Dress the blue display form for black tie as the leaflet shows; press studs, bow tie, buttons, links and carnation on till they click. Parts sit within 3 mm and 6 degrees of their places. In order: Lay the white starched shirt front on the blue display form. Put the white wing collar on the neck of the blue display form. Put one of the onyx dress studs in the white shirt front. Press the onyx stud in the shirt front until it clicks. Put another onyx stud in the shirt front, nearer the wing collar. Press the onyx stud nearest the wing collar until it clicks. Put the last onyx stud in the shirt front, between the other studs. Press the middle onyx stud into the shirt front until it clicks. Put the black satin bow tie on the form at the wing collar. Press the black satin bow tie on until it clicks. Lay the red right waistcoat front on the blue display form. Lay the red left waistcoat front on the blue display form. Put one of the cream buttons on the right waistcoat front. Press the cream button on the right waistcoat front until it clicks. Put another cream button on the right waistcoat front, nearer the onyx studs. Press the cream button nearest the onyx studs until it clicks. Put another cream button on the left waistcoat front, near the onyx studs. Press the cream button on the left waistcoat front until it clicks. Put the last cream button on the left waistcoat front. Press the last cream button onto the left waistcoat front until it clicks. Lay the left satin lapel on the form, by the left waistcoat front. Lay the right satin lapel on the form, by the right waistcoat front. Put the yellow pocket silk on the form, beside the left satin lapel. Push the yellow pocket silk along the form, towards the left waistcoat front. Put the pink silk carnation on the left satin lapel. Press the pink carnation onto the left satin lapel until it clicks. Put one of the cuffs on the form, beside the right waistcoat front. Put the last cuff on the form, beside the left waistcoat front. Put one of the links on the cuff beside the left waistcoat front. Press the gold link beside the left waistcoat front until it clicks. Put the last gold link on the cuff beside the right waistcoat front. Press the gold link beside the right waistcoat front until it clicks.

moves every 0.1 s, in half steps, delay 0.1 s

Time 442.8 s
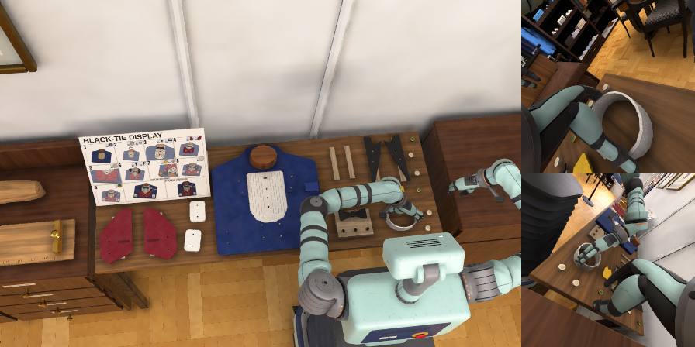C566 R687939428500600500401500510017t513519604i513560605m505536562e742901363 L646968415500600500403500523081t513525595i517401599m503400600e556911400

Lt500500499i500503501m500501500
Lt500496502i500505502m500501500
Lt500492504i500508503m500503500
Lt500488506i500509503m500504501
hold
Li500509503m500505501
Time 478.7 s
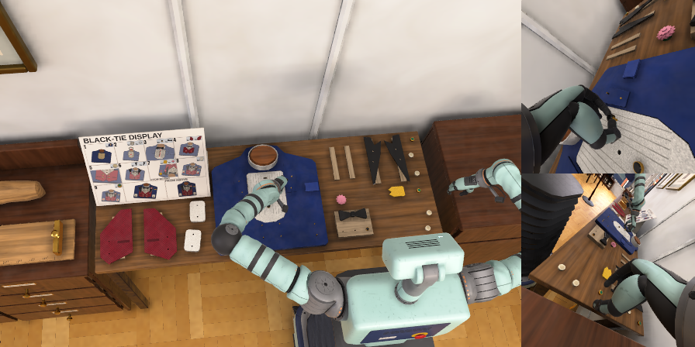C566 R687939428500600500401500510017t513519604i513560605m505536562e742901363 L531961438500600500453500412004t515474591i515452592m505464559e487877364

L460514517502492500500
L468510512500494500500
L477508509500496500500e503504506
L485504506
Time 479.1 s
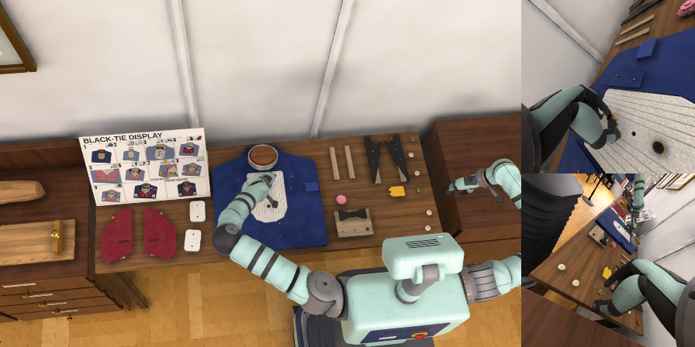C566 R687939428500600500401500510017t513519604i513560605m505536562e742901363 L522964442500600500457500409004t515474591i515452592m505464559e488880365

L494500501
L498498500
L498498498
L500498498500498500500
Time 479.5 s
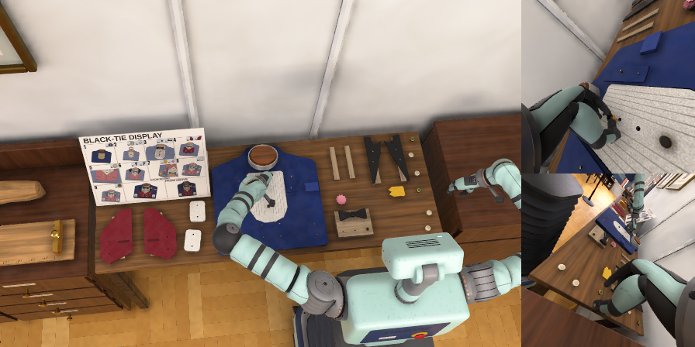C566 R687939428500600500401500510017t513519604i513560605m505536562e742901363 L520965443500600500458500409004t515474591i515452592m505464559e488880366

hold
L500496498
hold
hold
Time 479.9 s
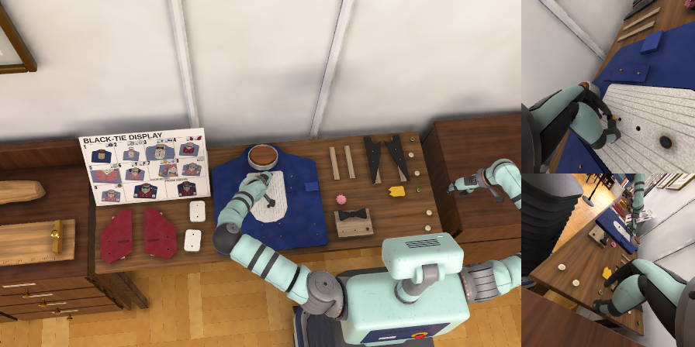C566 R687939428500600500401500510017t513519604i513560605m505536562e742901363 L520965443500600500459500409004t515474591i515452592m505464559e488880366

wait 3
L502498496
hold
hold
L500496498
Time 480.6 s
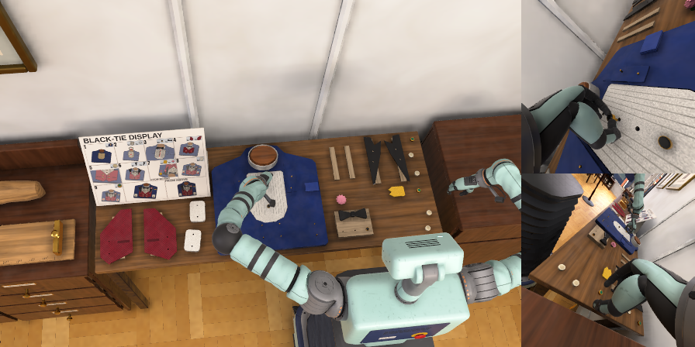C566 R687939428500600500401500510017t513519604i513560605m505536562e742901363 L520965443500600500459500409004t515474591i515452592m505464559e488880366

hold
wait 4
L502502500500500502500
L504506500
L502506498500500502500
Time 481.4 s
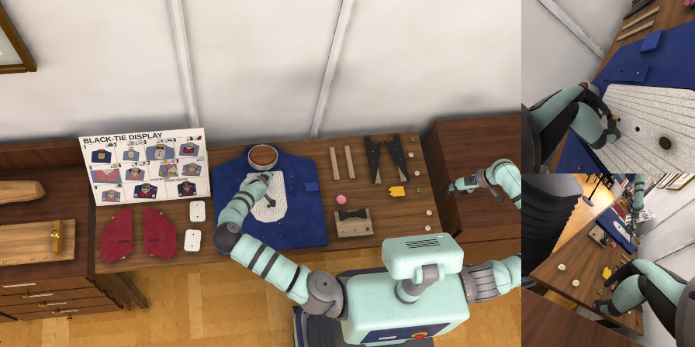C566 R687939428500600500401500510017t513519604i513560605m505536562e742901363 L520966443499600500459499409004t515474591i515452592m505464559e488880366

L500506498
L500506498
L500504498
L502506498
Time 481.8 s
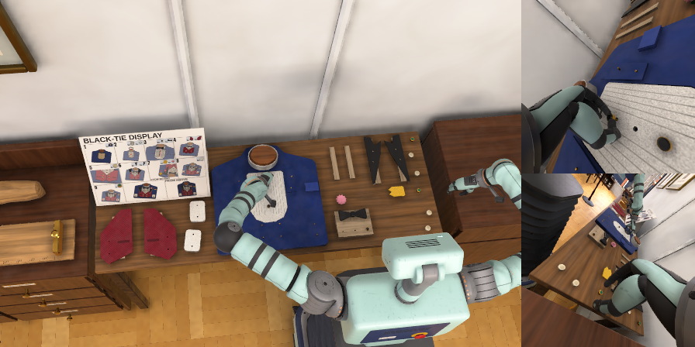C566 R687939428500600500401500510017t513519604i513560605m505536562e742901363 L520968443498600500459499409004t515474591i515452592m505464559e489881367

L502506498
L500504496
L498502496
hold
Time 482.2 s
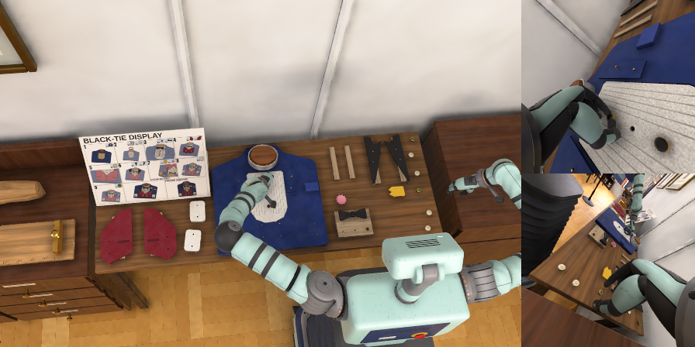C566 R687939428500600500401500510017t513519604i513560605m505536562e742901363 L520969443499600499459499409004t515474591i515452592m505464559e489882368

L500498498
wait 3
Lt500499499i500501500
Lt500499500i500501500
Lt500501500i500499500
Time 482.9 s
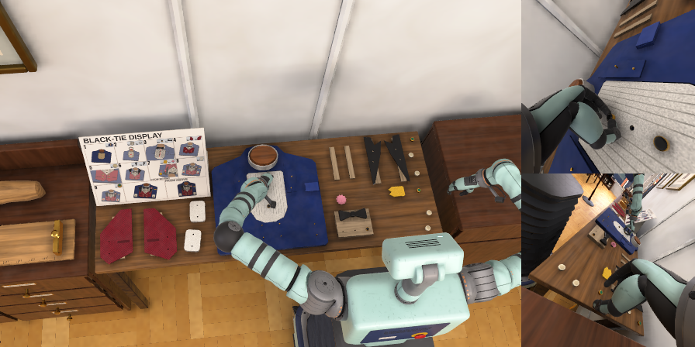C566 R687939428500600500401500510017t513519604i513560605m505536562e742901363 L520970443498600500459499409004t515474591i515452592m505464559e489882368

Lt500502500i500498500
Lt500503500i500497500
Lt500504500i500497500
Li499494500m500500501
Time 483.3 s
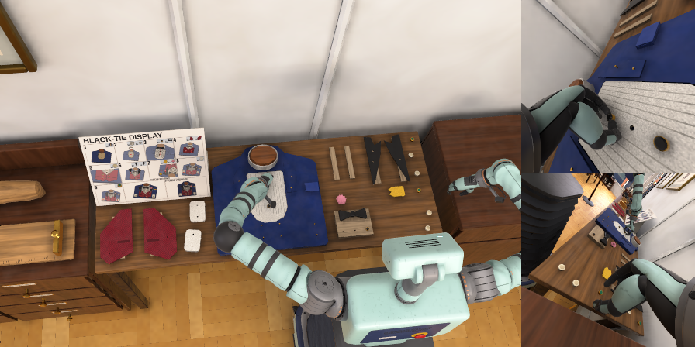C566 R687939428500600500401500510017t513519604i513560605m505536562e742901363 L520970443498600500459499409007t514476591i515449592m505464559e489882368

Lt500501500m500500502
hold
Lm500500502
L500494498
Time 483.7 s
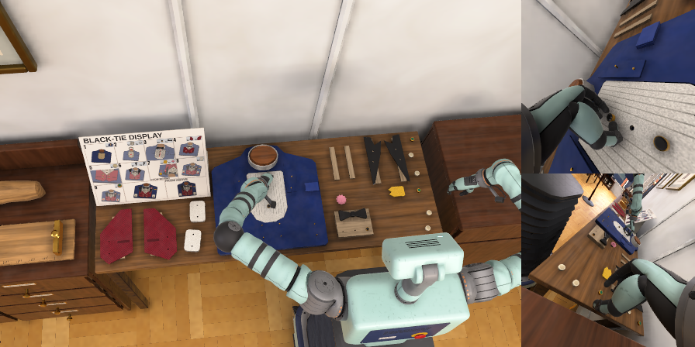C566 R687939428500600500401500510017t513519604i513560605m505536562e742901363 L520970443498600500459499409011t514478591i514444592m505464561e489882368

L500490498
L500486498
L500484498
L504486502
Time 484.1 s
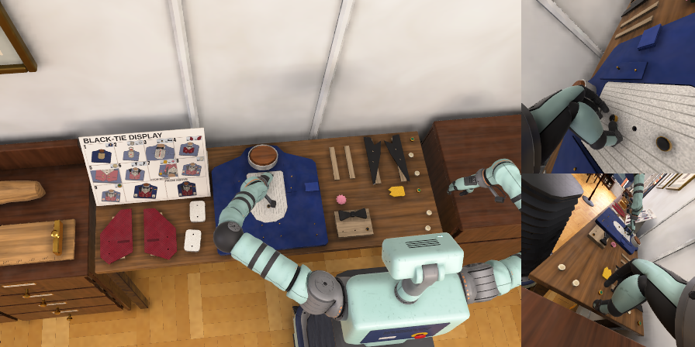C566 R687939428500600500401500510017t513519604i513560605m505536562e742901363 L520968443498600500459499409011t514477591i514444592m505464562e489881367

L509490511
L510494515
L509496513
L505500509
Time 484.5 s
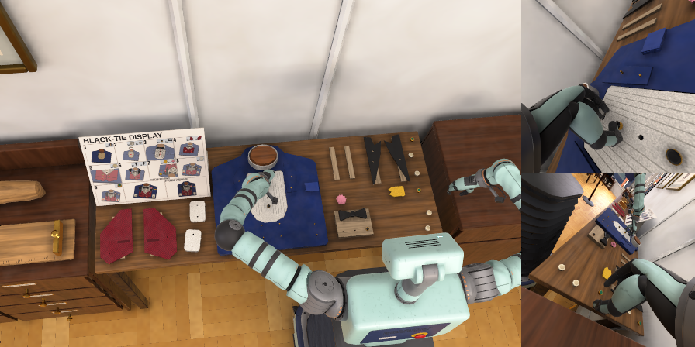C566 R687939428500600500401500510017t513519604i513560605m505536562e742901363 L522966446499600499459499409011t514477591i514444592m505464562e490881369

L502506502
L500508498
L500508498
L498510498
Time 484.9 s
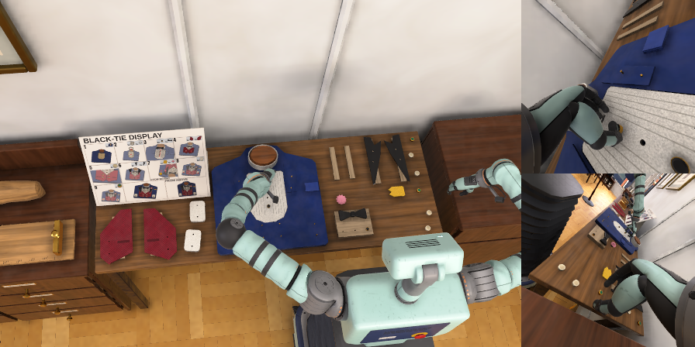C566 R687939428500600500401500510017t513519604i513560605m505536562e742901363 L522968447499600500459499409011t514477590i514444592m505464562e490882370

L498512498
L500512498t500501501
L500514498t500502502
hold
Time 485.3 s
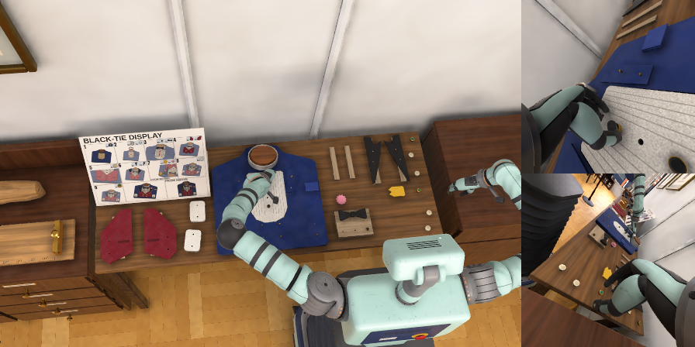C566 R687939427500600500401500510017t513519604i513560605m505536562e742902363 L522968447498600500459499409010t514476589i514444592m505464562e491883371

Lt500502503
Lt501503504
hold
Lt501503504
L498504500
L498490498t501504505
L505476495500504498500
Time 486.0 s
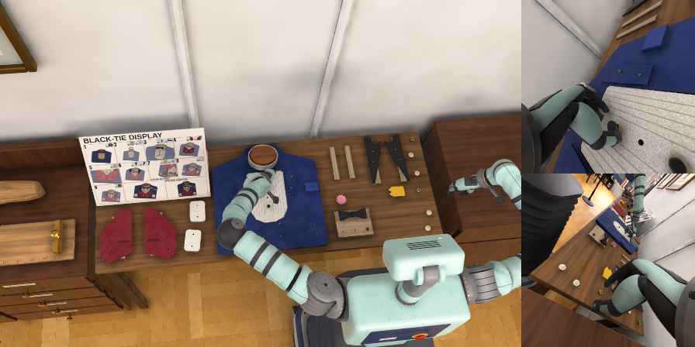C566 R687939428500600500401500510017t513519604i513560605m505536562e742902364 L522968447498600499459499409011t514477590i514444592m505464562e491883371

L520464486500508498500t501502502
L541462475502512500500t500498498
L564470467502520500500e505476505
L579482461500526500500
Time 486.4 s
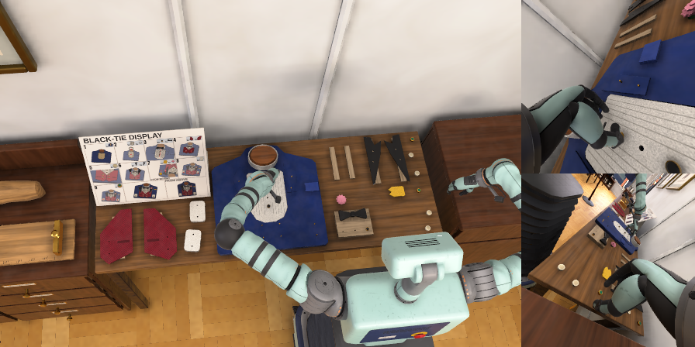C566 R687939428500600500401500510017t513519604i513560605m505536562e742901363 L527963445499600500454499411014t515480593i514444592m505464562e490879369

L587492458498528500500
L592496456498530498500t500499499
L592498454500532498500
L590498454500530498500
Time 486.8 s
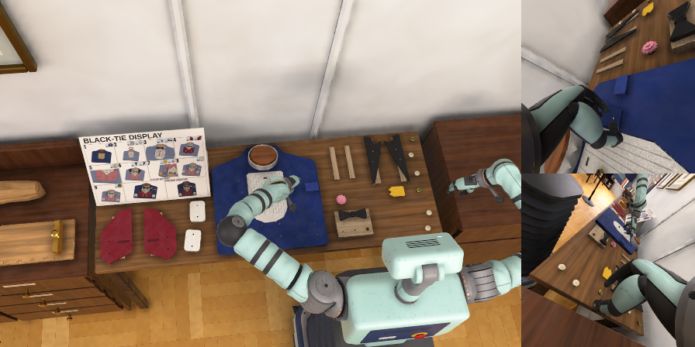C566 R687939428500600500401500510017t513519604i513560605m505536562e742902363 L545960436499600500437499423012t515478591i514444592m505464562e492877371

L590496454500530498500
L592498454498530498500
L592498454498530498500
L592498454500530500500
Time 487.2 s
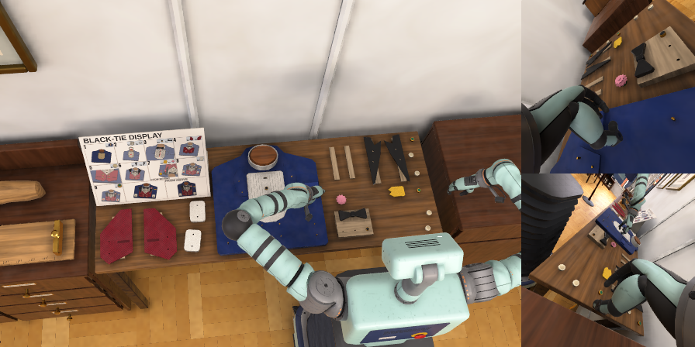C566 R687939428500600500401500510017t513519604i513560605m505536562e742902363 L565960427499600500420499439011t515477590i514444592m505464562e496879377

L592498454500530500500
L588498456500530498500
L583496457500528498500e551506542
L577498459498526498500
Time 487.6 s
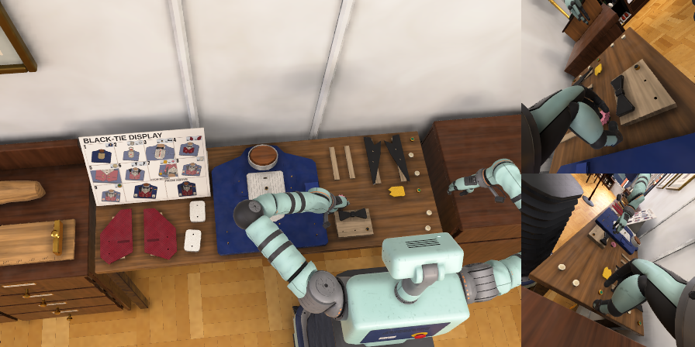C566 R687939428500600500401500510017t513519604i513560605m505536562e742902363 L586960417499600501409499459011t515477590i514444592m505464562e504881386

L571498462498524498500
L564502467500522498500
L556508472500518498500
L545514475500516498500
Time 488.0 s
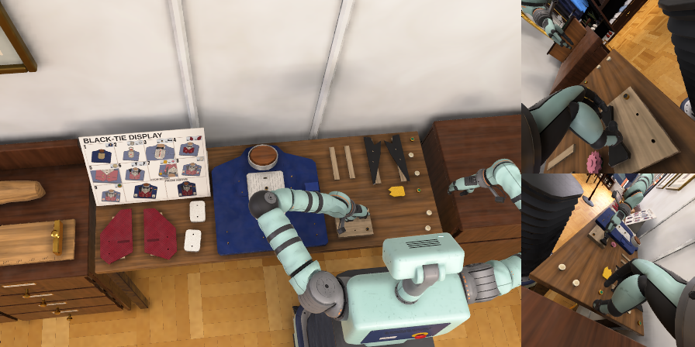C566 R687939428500600500401500510017t513519604i513560605m505536562e742901363 L602961410500600500403500477011t515477590i514444592m505464562e515883394

L537516480500514500500
L528514483500510500500
L522510486500508498500
L513504489
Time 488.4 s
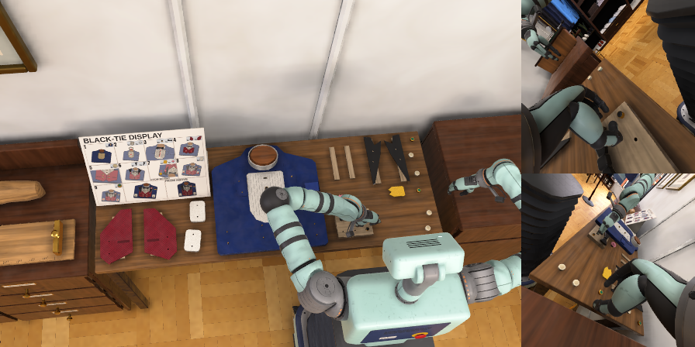C566 R687939428500600500401500510017t513519604i513560605m505536562e742901363 L611964406500600500401500487011t515477590i514444592m505464562e523886398

L505500493500502500500
L500498496
L500498498
hold
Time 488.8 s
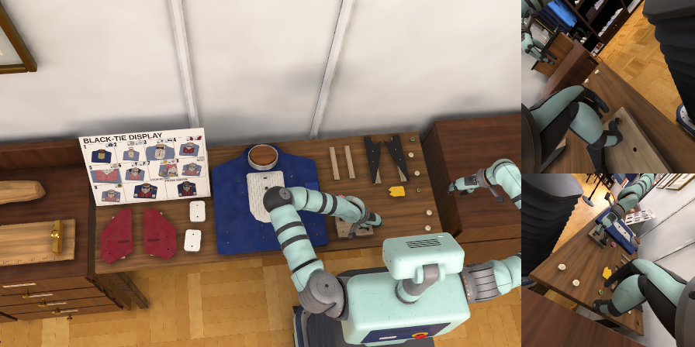C566 R687939428500600500401500510017t513519604i513560605m505536562e742901363 L613965404500600500401500490011t515477590i514444592m505464562e525888399

L498498498
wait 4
L496498498
hold
hold
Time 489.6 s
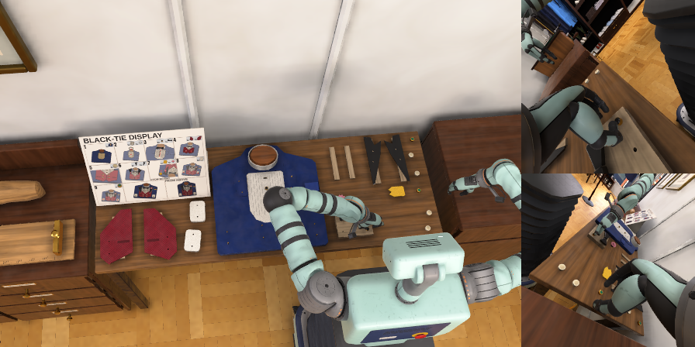C566 R687939428500600500401500510017t513519604i513560605m505536562e742901363 L613966404500600500401500490011t515477590i514444592m505464562e525888399

hold
L498506496
L496514496502500500500
L496514498
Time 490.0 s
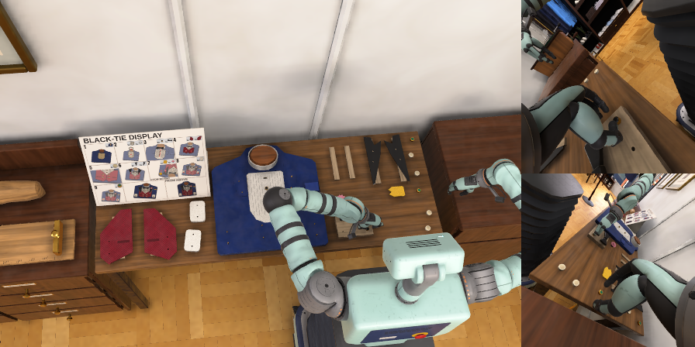C566 R687939428500600500401500510017t513519604i513560605m505536562e742901363 L613966404500600500401500490011t515477590i514444592m505464562e525888398

L498514498
L498510498
L498506498
L498504496
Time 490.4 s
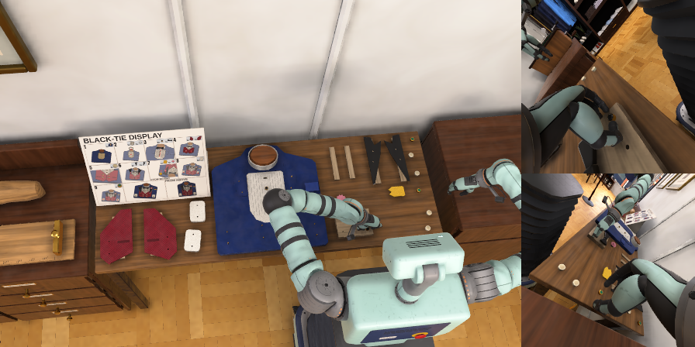C566 R687939428500600500401500510017t513519604i513560605m505536562e742901363 L613970404500600500401500490011t515477590i514444592m505464562e525891398

hold
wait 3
Lt500496500i501505500
hold
Lt500496500
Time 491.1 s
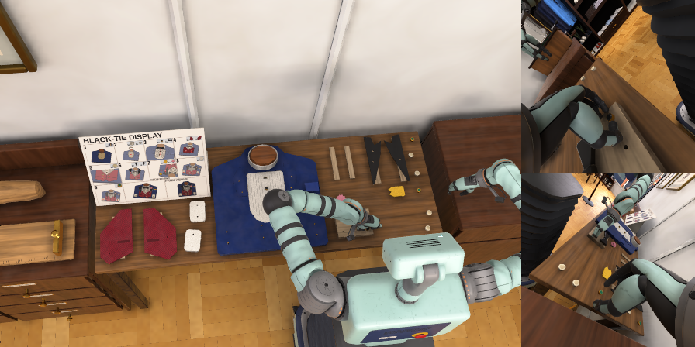C566 R687939428500600500401500510017t513519604i513560605m505536562e742901363 L613971404500600500401500490011t515477590i514444591m505464562e525892398

Li500505500
L498498498t500498500i500505500
hold
Lt500501500i500500499
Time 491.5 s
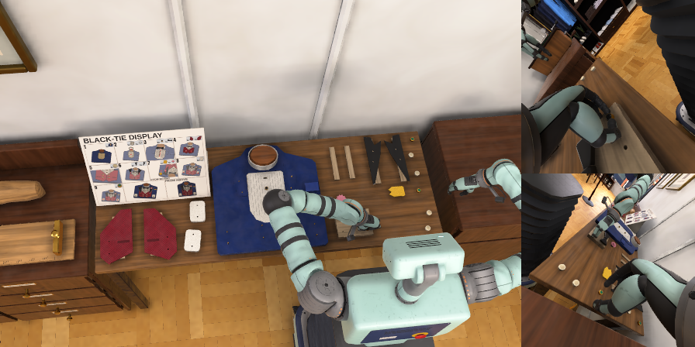C566 R687939428500600500401500510017t513519604i513560605m505536562e742901363 L613971404500600500401500490004t515473591i515450592m505464562e525892398

Lt500501499m500500499
Lm500500498
Lt500499499i500502500
Lm500500498
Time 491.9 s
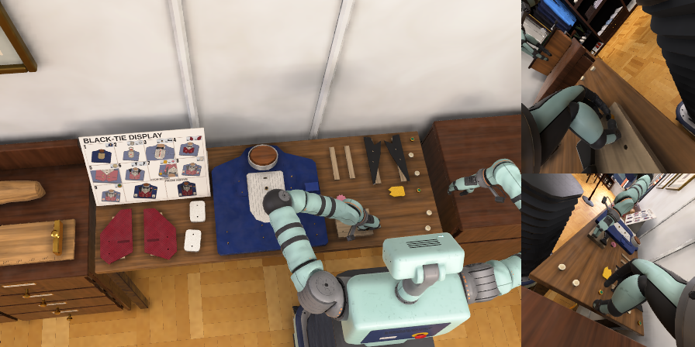C566 R687939428500600500401500510017t513519604i513560605m505536562e742901363 L613971404500600500401500490005t515474590i515450591m505464561e525892398

hold
L498496498
L498494498
L498492498
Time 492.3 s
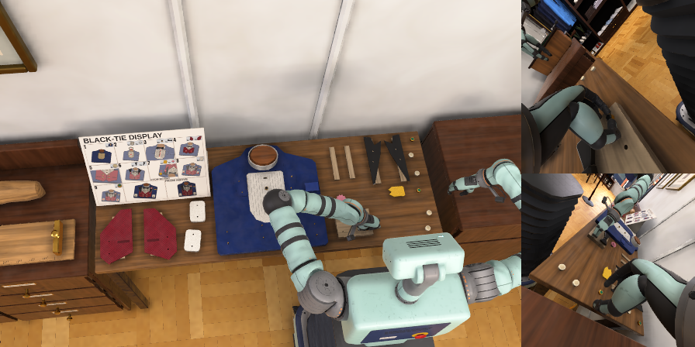C566 R687939428500600500401500510017t513519604i513560605m505536562e742901363 L613970404500600500401500490004t515474590i515451591m505464559e525892398

L498488498
L498484498
L498482498
L498478498
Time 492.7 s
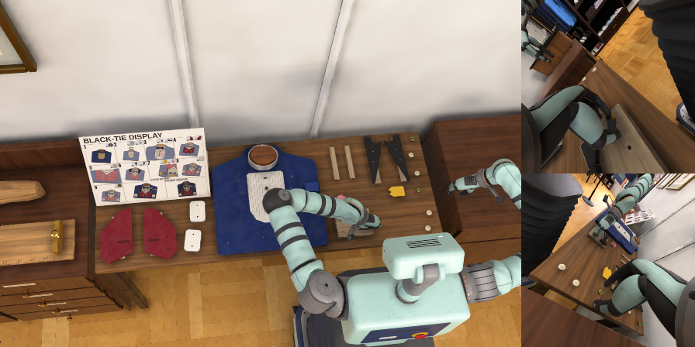C566 R687939428500600500401500510017t513519604i513560605m505536562e742901363 L613968404500600500401500490004t515474590i515451591m505464559e525891398

L496472498
L484472502500498500500t500499500i500502499
L463476510500494500500
L442482517500490500500
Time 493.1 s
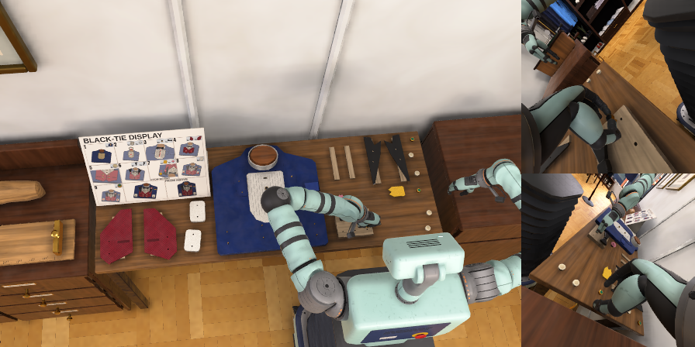C566 R687939428500600500401500510017t513519604i513560605m505536562e742901363 L610963405500600501401500488004t515474590i515451591m505464559e523886398

L425486521500488500500
L412490526500486500500
L404494527500486500500
L400498529500484500500
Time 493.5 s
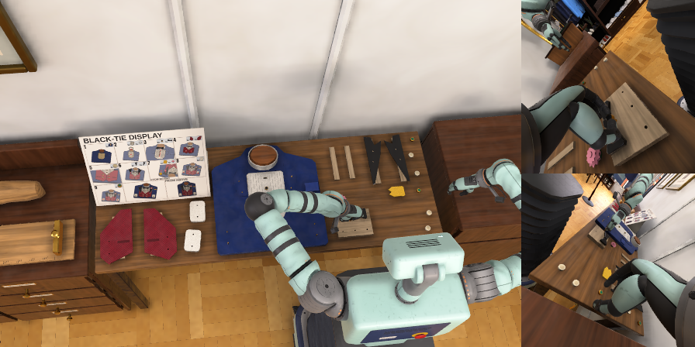C566 R687939428500600500401500510017t513519604i513560605m505536562e742901363 L593961411500600501402500479004t515474590i515452591m505464559e511881391

L400498531500484500500
L402498531500484500500
L400498531500484502500
L400498531500484502500
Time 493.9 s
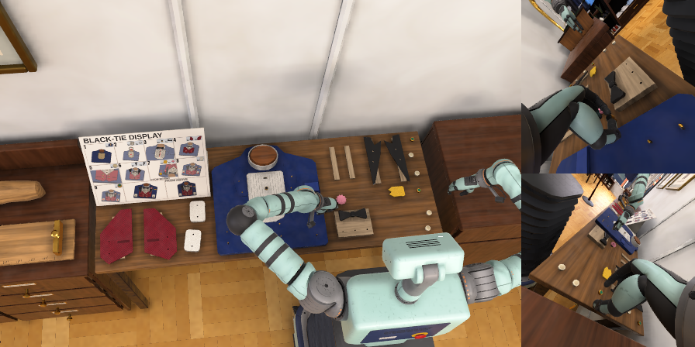C566 R687939428500600500401500510017t513519604i513560605m505536562e742901363 L574961417501600501405501468004t515474590i515452591m505464559e498878379

L400500531500482500500
L402500531500484500500
L404498529500484502500e478506465
L410498528500484502500e483506472
